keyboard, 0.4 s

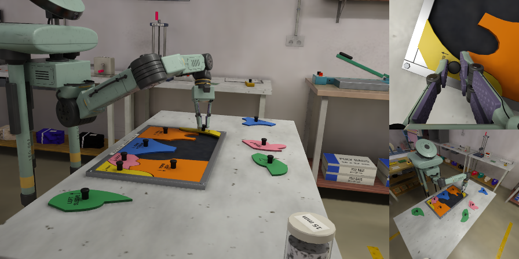R 48 338 1330, 5 94 -34, -99 0 -17, 18. Base. Camera 387, 1 26 96, 100 -4 0

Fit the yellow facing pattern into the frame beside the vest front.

> d1 f6 w1 x3
